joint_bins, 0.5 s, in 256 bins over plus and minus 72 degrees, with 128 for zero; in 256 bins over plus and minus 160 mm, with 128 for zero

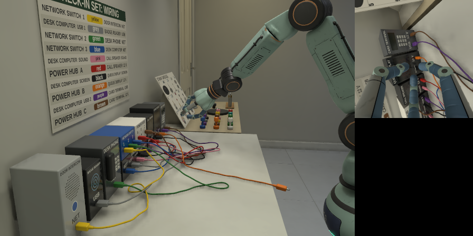R joints 31 10 113 -51 -13 -99, 544 -287 131, 74 -30 -60, -29 66 -70, 25, tips 0 -20 146, 18 10 147, -18 10 147. Torso joints 115. Base. Camera 354 903 381, 18 -96 -22, -98 -19 -1

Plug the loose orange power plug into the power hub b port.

115 114 135 147 164 170 45 128 128 128 128 128 128 128 128 128 128 128 128 128
